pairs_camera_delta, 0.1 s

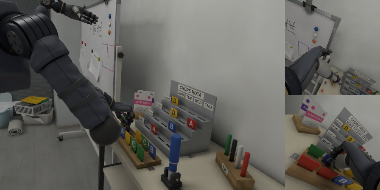R -73 133 1058, 24 89 39, 87 -38 32, 0, tips 15 39 123, 24 52 125, 6 52 125, -10 40 62, -21 40 56. L -280 -405 1158, 80 60 -11, -39 36 -85, 96, tips 15 12 123, 21 -106 124, 4 -106 125, -13 -107 122, -28 -104 102. Base. Camera 468, 7 -96 -26

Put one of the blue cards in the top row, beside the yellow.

R: position x=+4 y=-16 z=-4 rotation rx=+0.1 ry=+0.0 rz=+0.0 thumb thumb_x=+1 thumb_y=+10 thumb_z=-4 index index_x=-1 index_y=-4 index_z=-1 middle middle_x=+0 middle_y=-4 middle_z=-2 ring ring_x=+0 ring_y=+0 ring_z=-3 little little_x=+1 little_y=+1 little_z=-2 | L: position x=+0 y=+0 z=+0 | base forward=+0 left=+0 turn_left=+0.0
